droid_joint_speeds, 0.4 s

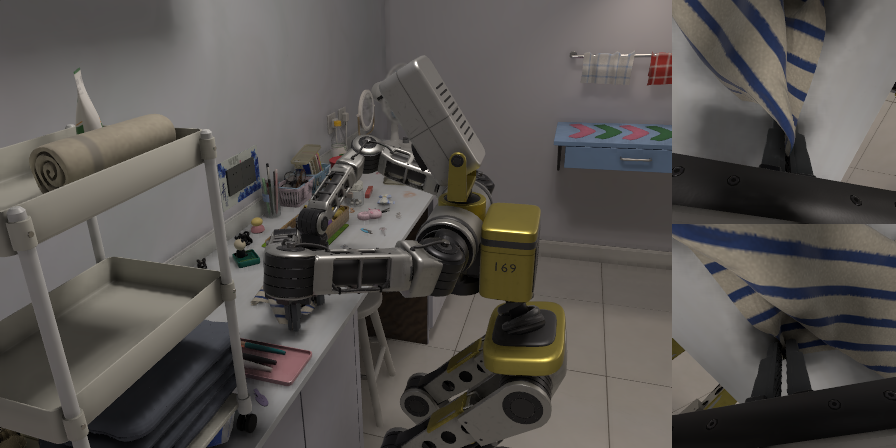R joints 108 4 -111 94 108 -69 13, 385 45 773, 1 0 -100, 95 -32 1, 7. L joints 109 47 -113 117 98 -76 -24, 389 178 776, 0 0 -100, -100 1 0, 2. Torso joints 235. Base. Camera -159 1219 1492, 35 -86 -37, -93 -36 -6

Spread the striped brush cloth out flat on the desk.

[0.02, 0.01, 0.02, 0.01, 0.01, -0.02, 0.00, 0.93, 0.01, 0.00, 0.01, 0.01, 0.01, -0.01, 0.00, 1.00, 0.000, 0.000, 0.000, 0.000]
